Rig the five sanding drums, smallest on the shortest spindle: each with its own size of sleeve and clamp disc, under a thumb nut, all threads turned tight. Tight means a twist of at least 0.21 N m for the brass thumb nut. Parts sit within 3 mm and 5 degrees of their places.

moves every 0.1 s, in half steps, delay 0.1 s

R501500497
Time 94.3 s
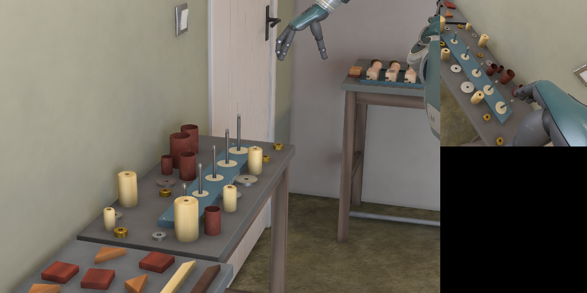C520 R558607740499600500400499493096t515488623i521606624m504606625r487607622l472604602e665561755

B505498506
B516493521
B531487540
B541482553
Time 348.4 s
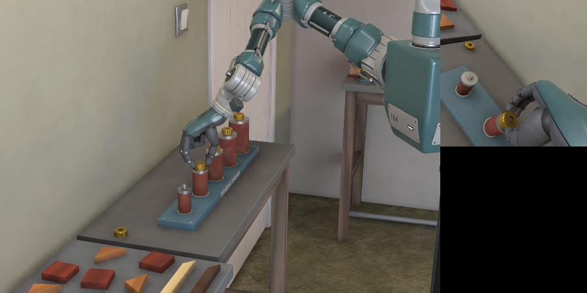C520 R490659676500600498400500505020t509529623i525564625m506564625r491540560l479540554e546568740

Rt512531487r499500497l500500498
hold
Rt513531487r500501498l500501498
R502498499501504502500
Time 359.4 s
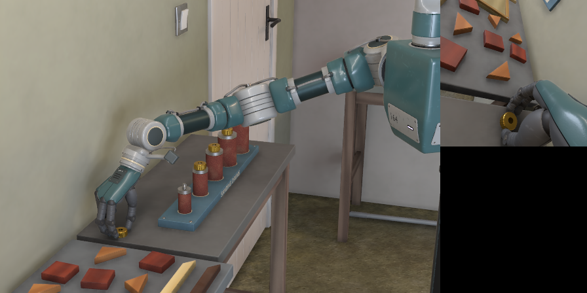C520 R447682627500600499433500426028t515524624i524566625m506568625r490541566l479539559e526629698

Rt500503500i500496500m500496500
Rt500499500i500501500m500496500
Rm500496500
Rt500504500i499498500m501500500
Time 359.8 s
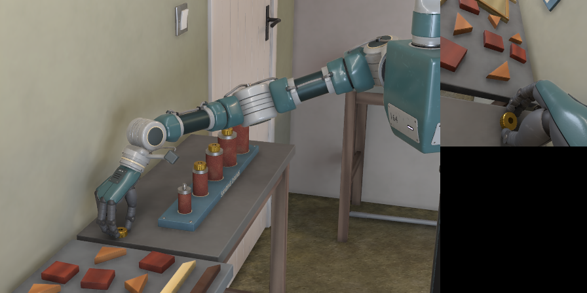C520 R447682627500600499433499426027t515523624i524566625m506564625r490541566l479539559e526629698

Rt501510498i499495499m500499499r500500498l500501499
R504488500r500500497l500500497
R505474501t501507498m500498499
R520452509t501507499m500496499r500500497l501500497
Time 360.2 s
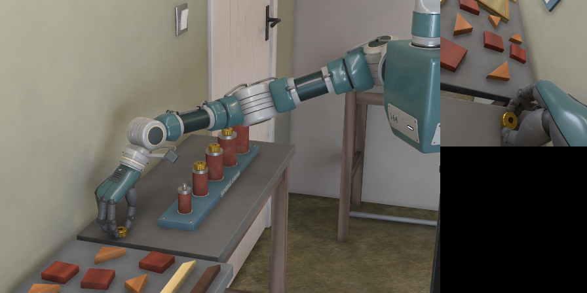C520 R447680627500600499433499426024t515526624i524565625m506566625r490540563l479539557e526629699

R536438518500498500500t501509498i499494498m500495498r500500497e500478551
R556432531t501510498l501501498
R568436539500496500500t501512497i499494498m500495498r500500497l500500498
R575442543t501514497i499493499m500495498l500500498
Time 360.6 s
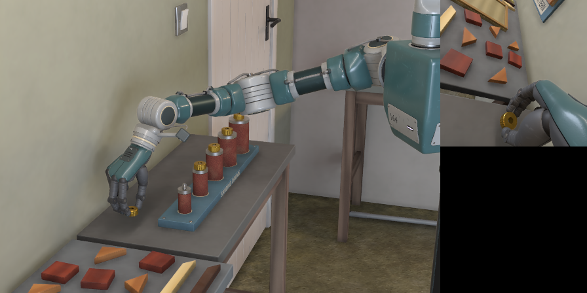C520 R456667633499600499434499425024t515526624i523564625m506565625r490540560l479540554e528625713

R578446544499496498500r500501497l500500498
R581450545501494497500t501513497l500501498
R582458546i499493498
R577470542500496500500r499501498l500501499
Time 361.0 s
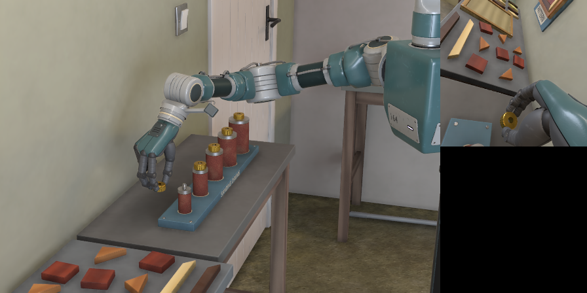C520 R472657642499600499436499423023t515526624i524564626m506565625r491541557l479540552e534622729

R568484539500496500500
R545498524
R526508512
R511510503r500501499l500501500
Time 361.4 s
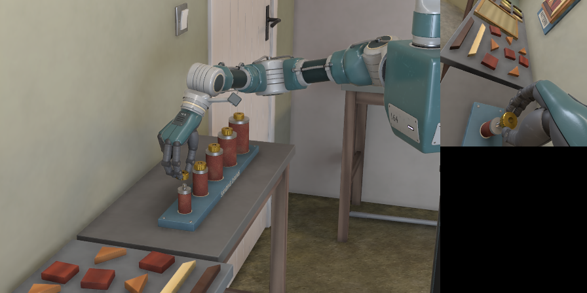C520 R482656648499600499438498422023t515526624i524564626m506565625r490542556l478541551e540622738

R504504500
hold
hold
R503498498499498498500
R502502499
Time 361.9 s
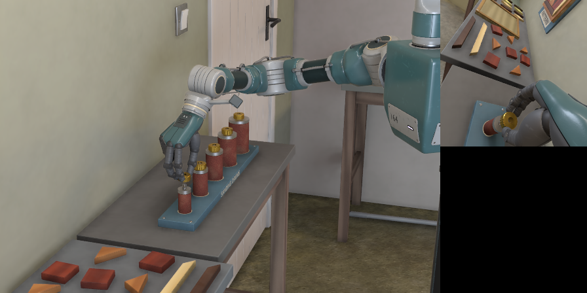C520 R482656649500600499438499421023t515526624i524564626m506565625r490543556l478542551e540622738

R502506499500500496500
R502508499
R501508497
R502508499
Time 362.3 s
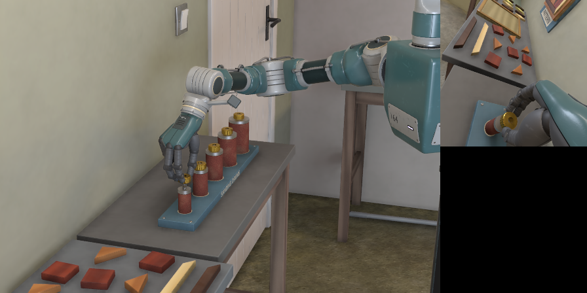C520 R482658649502600498438500421023t515526624i524564626m506565625r490543556l478542551e540623737

R503508498
R503508498
R502508499
hold
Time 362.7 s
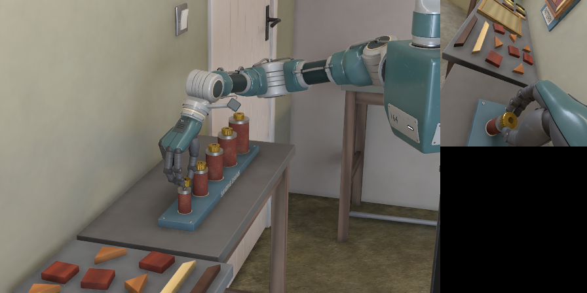C520 R482660648502600498438500421023t515526624i524564626m506565625r490543556l478542551e540624737

hold
hold
R515500510501500502500t501506499i500496499m500497499e510492517
R524500521502500503500t500499500i500499500m500499500
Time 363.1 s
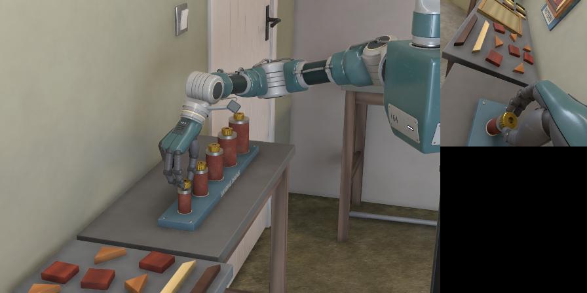C520 R482661649502600498438500421023t515527624i524564626m506565625r490543556l478542551e541623738

R512500528i500499500m500499500
R495502534t500495500i499497499m500497498
R492504540502500499500t500496500i498495498m500495497
R499504545t500496500i497493498m500497498
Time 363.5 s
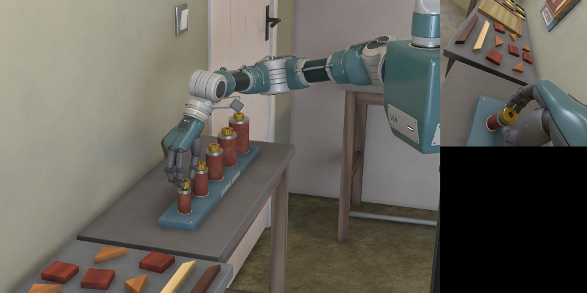C520 R482660652500600498439499421034t515525624i526578627m507570626r490543556l478542551e543622742

R519506540t500492500i497494498m500506500r500500503l501498502
R538504528t500494501i498489498m500507501r500499503l501498503
R551502504i500490498r500498507l501498506
R550500482t500499500r500499504l500499505
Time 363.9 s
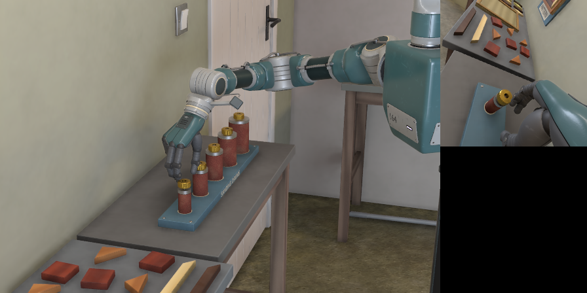C520 R485661661500600499437499422041t515518624i522576625m507574625r490542558l479540553e548620748

R536502471i501500500m500501500l500499503
R527502467i501503501r500500502l500500502
R521502457m501504501
R511502452m501507502r500500502l501500502
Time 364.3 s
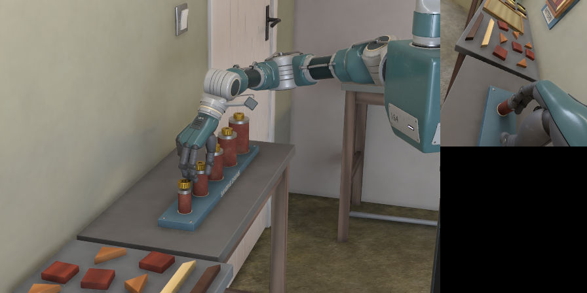C520 R492660656500600499438499422039t515518624i523575625m506570623r490541563l478539558e547622746

R487504454m501509502r500500502
R468504470m500509502
R464500498m500503501
R470496523m499499500r500499501
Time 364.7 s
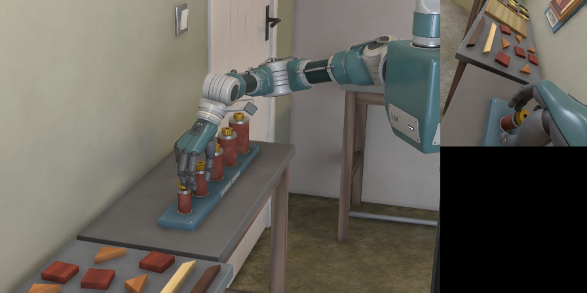C520 R488661648501600499438500421044t515518624i523576625m507578626r490541565l479539559e542624740

R471496534
R470498532m499495499
R480500536m500493499
R495500538i499494499m500497499
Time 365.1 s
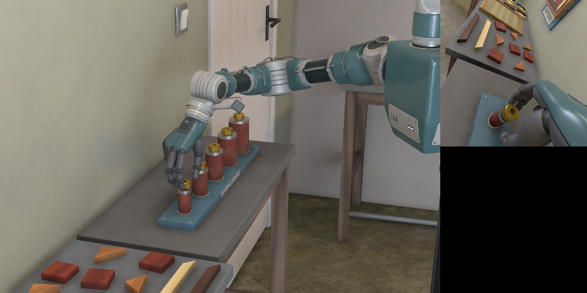C520 R482661653500600499439499421046t515518624i525582626m506577626r490540566l479539559e543623742

R519500535i499491499e523486530
R539500526i499488499m500501500e526488531
R550500505i500486499e522494524
R552502482i501488499e509496511
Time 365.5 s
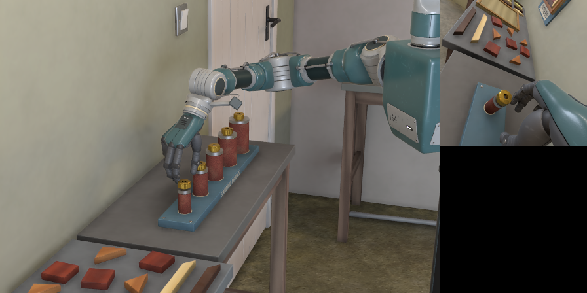C520 R484661661500600499437499422044t515518624i521578625m506575625r490540566l479539559e548620748

R544502469i502494499e499502498
R530500465i501502500
R523502456i501505501
R511504452m501506502
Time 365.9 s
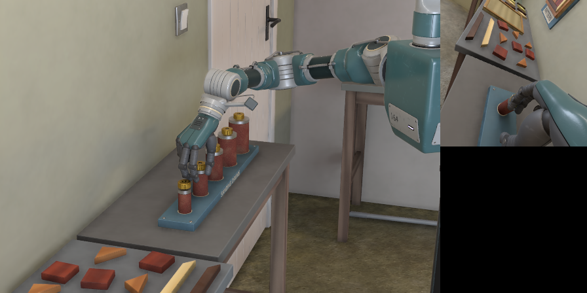C520 R492661656500600499438499422038t515518624i523571624m505570624r490540566l479539559e547621746

R487504454m501508502
R469504467i500501500m501509502
R464500498i500501500
R469498526m500501500
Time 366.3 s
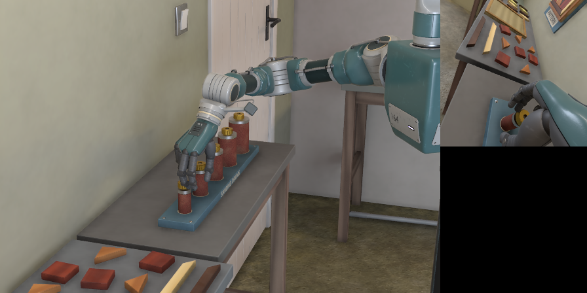C520 R488661647500600499438500421043t515518624i524575625m507578626r490540566l479539559e542623740

R470496535m500498500
R470498532m499495499
R480500533m499493499
R497500537i498494499m499497499
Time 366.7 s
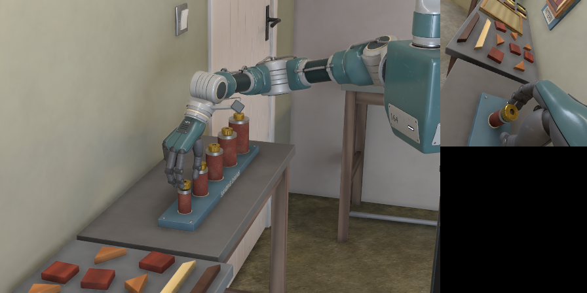C520 R482661653500600499439499421046t515518624i525582626m507577625r490540566l479539559e543622742

R521500534i498491499
R539500526i499487499m500501500
R550502505i500485499
R552502482i501488499
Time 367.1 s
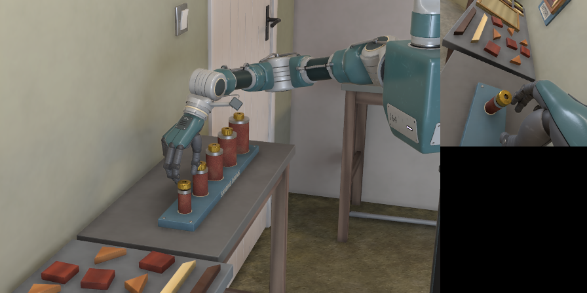C520 R484661661500600499437499422044t515518624i521578625m506575625r490540566l479539559e548621748

R542500470i501494499
R530500465i501503500
R521502457i501506501
R511504452i501506501m501506502
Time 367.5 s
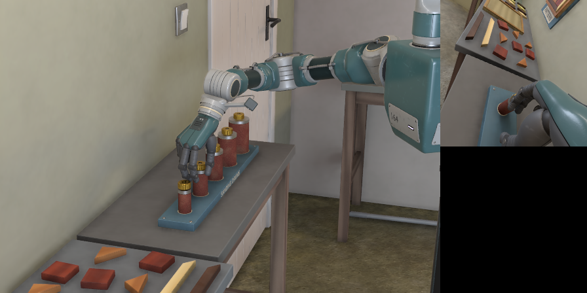C520 R492661655500600499438499422038t515518624i523573625m506570623r490540566l479539559e547622746

R488504456m501508503
R468504466m501509503e473504467
R453500484m501506501
R453498500m500502500
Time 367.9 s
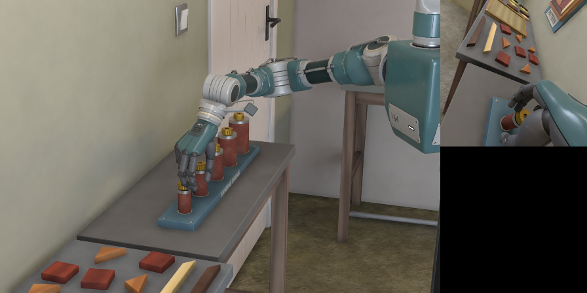C520 R488662647500600499438499421043t515518624i524575625m507578626r490540566l479539559e541623739

R471498506m500498499
hold
hold
Rm500499500
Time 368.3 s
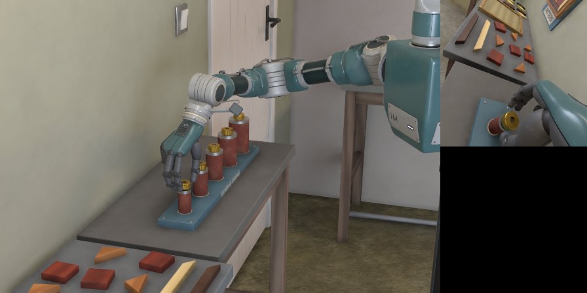C520 R483662648500600499438499421043t515518624i524575625m507577625r490540566l479539559e541623738

R504498500
R512500509
R518500522
R503500528
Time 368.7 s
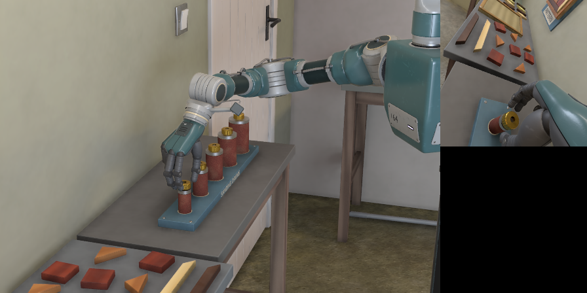C520 R484662650500600499438499421043t515518624i524575625m507576625r490540566l479539559e542623740

R483498529
R481500535m499494499
R493500539i498494500m499496499
R519500535i498490500m500499500
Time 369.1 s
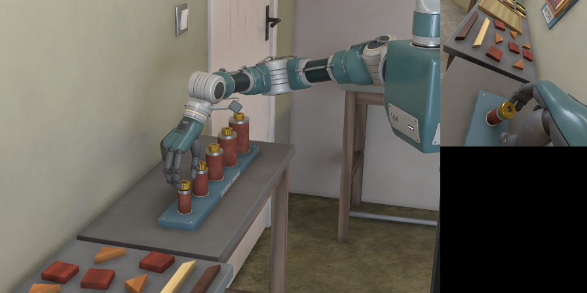C520 R481662656500600499438499421047t515518624i524585626m506575625r490540566l479539559e544622743

R539500526i499487499
R550500505i500484499
R551500483i502486499
R540500469
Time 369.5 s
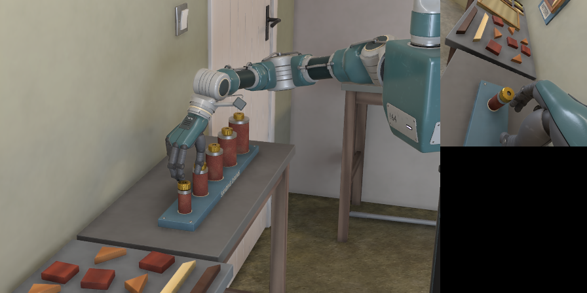C520 R489661659500600499438499422040t515518624i522571625m506575625r490540566l479539559e549621748

R529502466i501503500
R519504458i501506500
R509504453m501506501
R488504453i500503501m500508502
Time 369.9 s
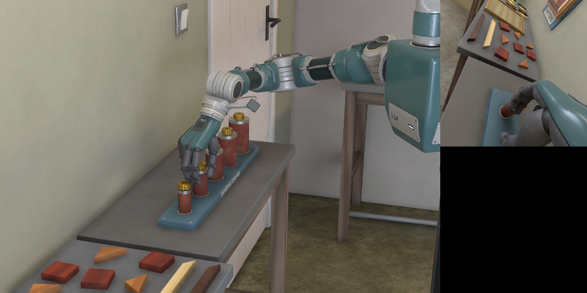C520 R493661653500600499438499422039t515518624i523574625m506570624r490540566l479539559e546623744

R467502469m500509502
R453498503m500504501
R451496534m500499500e500486507
R462498546
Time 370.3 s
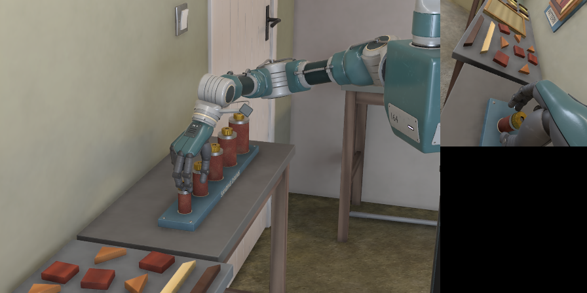C520 R484662651501600499438500421045t515518624i523576626m507579626r490540566l479539559e542623740

R481498537m500496499
R499500533i499494499
R513500529i499492499
R524500525i500489498
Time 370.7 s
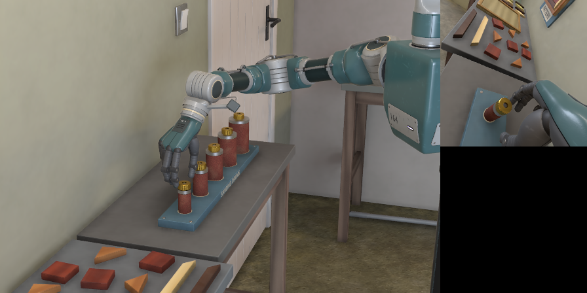C520 R481662657500600499438499421047t515518624i523584626m507576625r490540566l479539559e545621744

R529500517i500488498
R508500509i501490499
R478500499500498500500i501497500
R461500474i501503501
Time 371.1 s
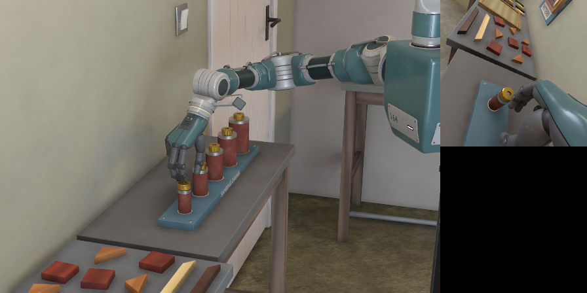C520 R482662661500600499438499421040t515518624i523571624m507575625r490540566l479539559e547621746

R471500452i500505501
R503498454
R531498474
R527498502
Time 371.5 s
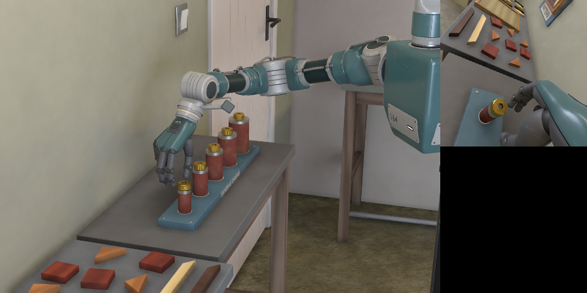C520 R480662653500600499439500421042t515518624i524575625m507575625r490540566l479539559e542623741

R510500520
R505500527
R513500529i500491499
R523502526i500488499
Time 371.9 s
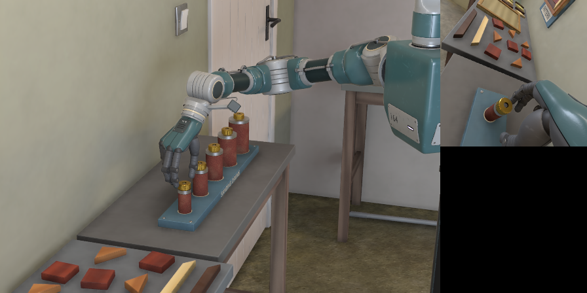C520 R481662657500600499438499421047t515518624i523585626m507575625r490540566l479539559e545622744

R527502521i501485499
R509500511i501486499
R481500500i502490499
R462498476i500501500
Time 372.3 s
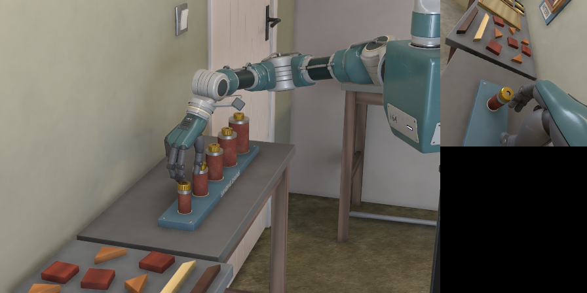C520 R483662661500600499438499421040t515518624i524571625m507575625r490540566l479539559e547622746

R470500450i500505501
R504500437i500506501
R534498440e484504477
R536496462e493498492
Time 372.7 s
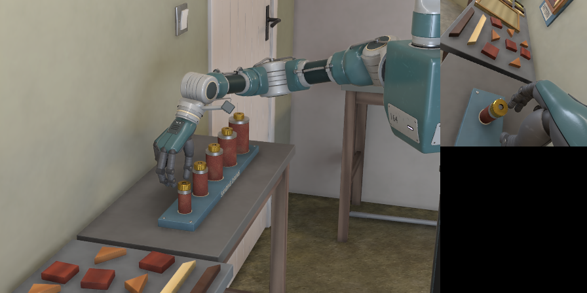C520 R480662651501600499439499421042t515518624i524575625m507575625r490540566l479539559e541624738

R517498485i500501500
hold
hold
hold
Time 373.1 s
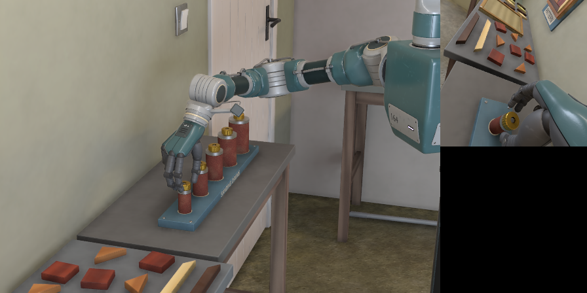C520 R483662648500600499438499421042t515518624i524576625m507575625r490540566l479539559e541623738

hold
R501498497500488500500t500505500i500495500m500495500
R499498498500476500500
R496498498500470500500i500495500m500495500
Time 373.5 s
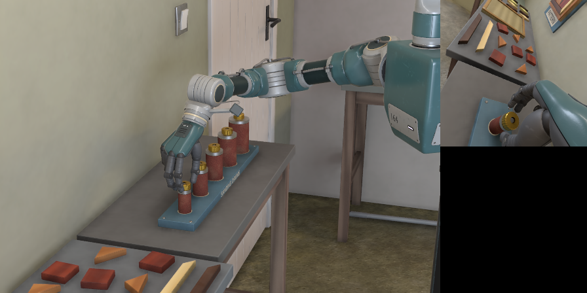C520 R482662648500600499447499415034t515522624i524572625m507571625r490540566l479539559e540623738

R497498499501466502500t500503500i500495500m500495500
R499498498499454503500t500503500i500495500m500495500
R502498499498446501500t500503500i500495500m500495500
R503498498500462500500t500504500i500495500m500495500
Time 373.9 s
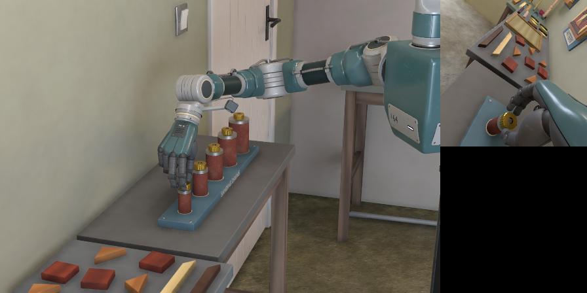C520 R482662648500600499473499404027t515524624i524567625m507566625r490540566l479539559e539624735

R503498498500484500500t500499500i500495500m500495500
Ri500495500m499500500
R502500499500502500500t500506499i499497499m500497499
R503500501500510500500t501521495i498492497m499492496r500501498l500501498
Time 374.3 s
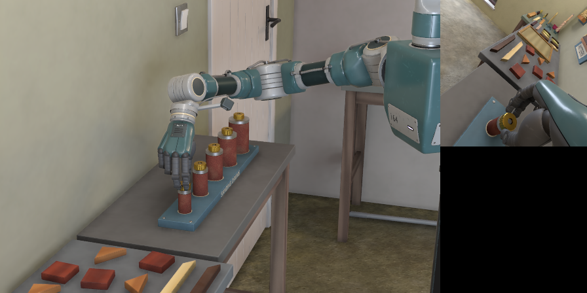C520 R482662648500600499479499402025t516524624i524563626m506564625r490540566l479539559e538624734

R503500501500522500500t502532489i498487495m499486494r500500497l500500497
R502500499502550499500t503535487i498484494m499484493
R502500499502576499500r500500497l501500497
R501498497501578502500i497483494m500484493r500500497
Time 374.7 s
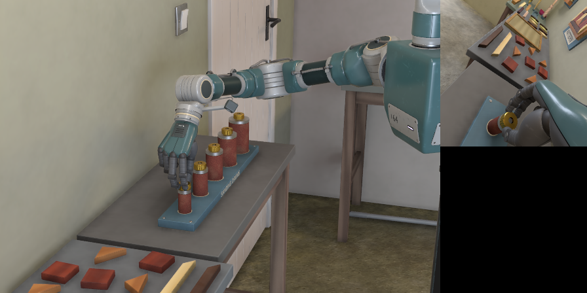C520 R482662648500600499449500414021t514527624i525562625m505563625r490540563l479539556e540623737

R502498499500566500500l501501498
R500498500500558500500r500500497l500500498
R500500500500556500500
R502498499500554500500t506533487i496484494r500501497l500500498
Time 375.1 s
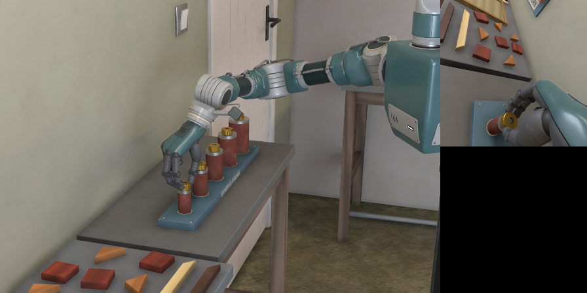C520 R482662648500600499418499443021t514527624i525562625m506563625r490540559l479539554e540625737

R502498499502554499500
R502500499502554499500e484504474
R502500499502554499500r499501498l500501499
R502498499500554500500
